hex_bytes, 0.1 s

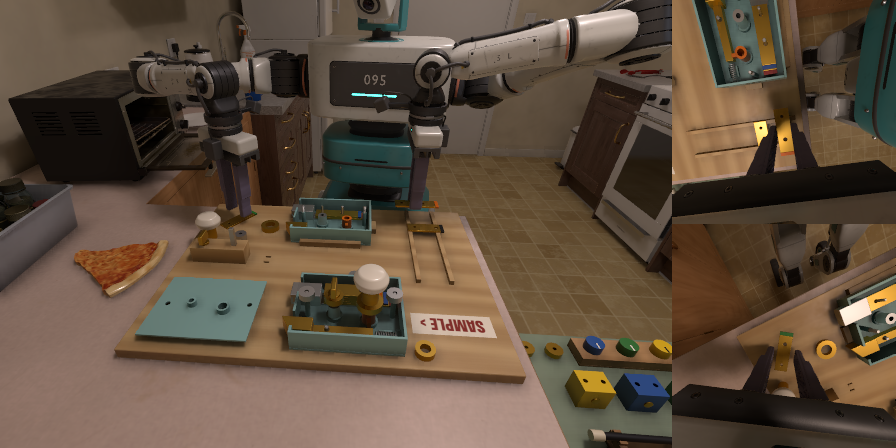R -212 380 672, 0 100 0, 78 0 -62, 37. L 168 361 669, 0 100 0, 8 0 100, 25. Base. Camera 1331, 0 53 85, 100 0 0

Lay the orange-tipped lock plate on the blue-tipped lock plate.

800800800800800800B658E97F27BD800800800E1F800800800
